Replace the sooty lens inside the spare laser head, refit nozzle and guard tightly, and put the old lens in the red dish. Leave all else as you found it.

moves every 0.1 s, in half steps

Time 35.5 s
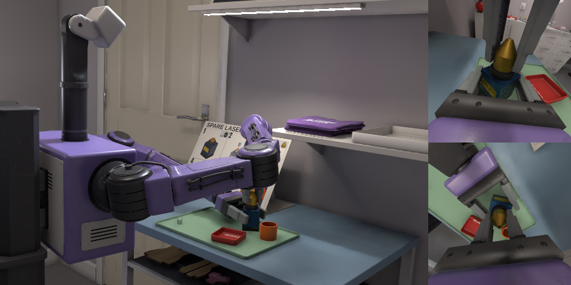C510 R535605605500600500593500536031e529559522 L539616601566520428426500433070e425575654

R500500500500518500500
R500500500500554500500e498488499
R500500500500590500500
R500500500500620500500
R500498500500632500500e491464499
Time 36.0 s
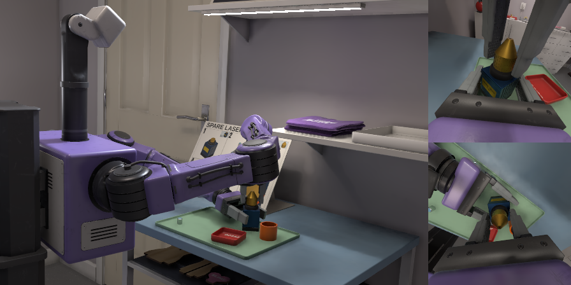C510 R535605605500600500600500495044e528556522 L539616601566520428426500433070e425575654

R500498500500636500500
R500500500500638500500
R500500500500638500500e487462501
R500498500500638500500
R500498500500638500500
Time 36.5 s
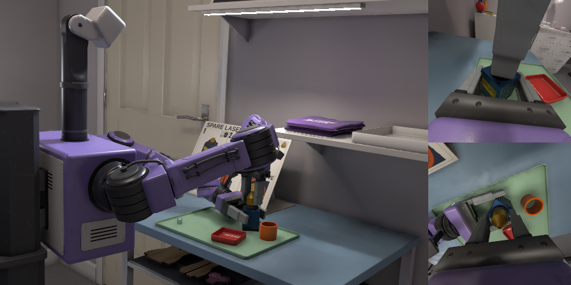C510 R535605605500600500553500415044e526548522 L539616601566520428426500433070e425576654

R500498500500638500500e484462506
R500500500500638500500
R500500500500638500500
R501500498500638500500e477462508
R501498498500638500500
